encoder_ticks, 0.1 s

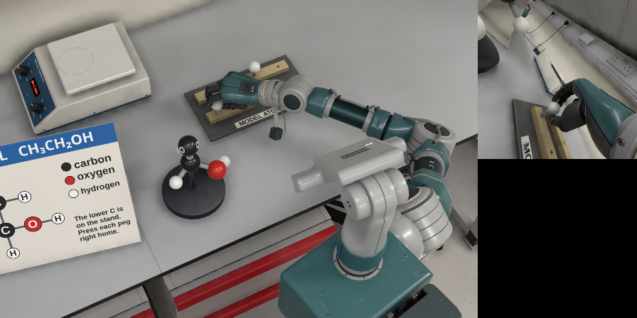R joints 40 49 -45 89 75 -22 -34, 678 -171 68, 57 17 -80, 55 65 53, 23, tips 15 28 124, 24 67 125, 6 65 125, -10 40 64, -21 40 58. Torso joints 741. Camera -275 477 1528, 45 -33 -83, -61 -79 -1
2506,2601,1534,3062,2907,1797,1659,23,15,28,124,24,67,125,6,65,125,-10,40,64,-21,40,58,741

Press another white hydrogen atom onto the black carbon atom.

2518,2609,1542,3081,2887,1776,1693,8,16,35,123,23,63,124,6,62,124,-10,40,61,-20,40,56,741
